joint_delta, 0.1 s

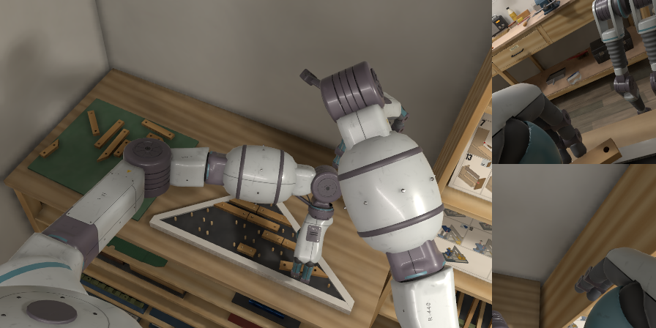R joints 109 16 -61 88 61 -107 60, 716 60 568, 0 0 -100, 100 0 0, 119, tips 21 -14 152, 30 130 154, 6 130 155. L joints 81 33 -80 78 112 -90 -95, 651 95 82, -2 -1 -100, 75 66 -2, 19, tips 22 -38 153, 34 -77 155, 9 -77 155. Torso joints 555. Base. Camera 54 -342 1391, 41 48 -78, 78 -62 3

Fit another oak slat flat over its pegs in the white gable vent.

R499499500501500500501500 L514443485448491447425485t501496499i500501499m500501499 B500500500
